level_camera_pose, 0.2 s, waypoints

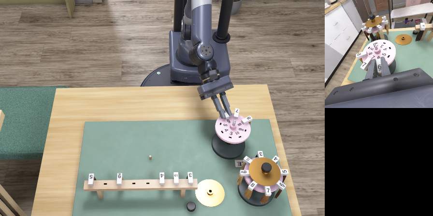R 217 999 725, 37 54 -75, -90 0 -44, 14. Base. Camera 1144, 0 80 60, 100 0 0
R554750431537554425410500456014 B500500500

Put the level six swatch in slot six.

R555750432531555422407501464009
